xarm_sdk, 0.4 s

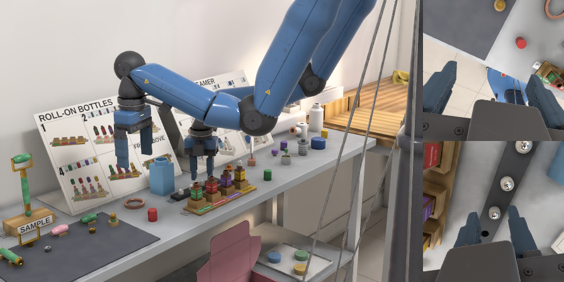R 506 -13 42, 0 0 -100, 97 24 0, 38. L 522 309 207, 0 0 -100, 0 -100 0, 94. Base. Camera -252 1427 681, 43 -85 -31, -90 -45 -1
right.set_servo_cartesian([505.6, -12.8, 42.1, -179.9, -0.1, 104.2])
right.set_gripper_position(347)
left.set_servo_cartesian([522.2, 309.1, 206.9, -180.0, 0.0, 0.0])
left.set_gripper_position(850)
base.move(0.0, 0.0, 0.0)

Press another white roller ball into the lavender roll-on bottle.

right.set_servo_cartesian([506.9, -12.2, 32.0, -179.9, -0.1, 104.2])
left.set_servo_cartesian([522.3, 309.2, 206.8, -180.0, 0.0, 0.0])
base.move(0.0, -0.1, 0.0)
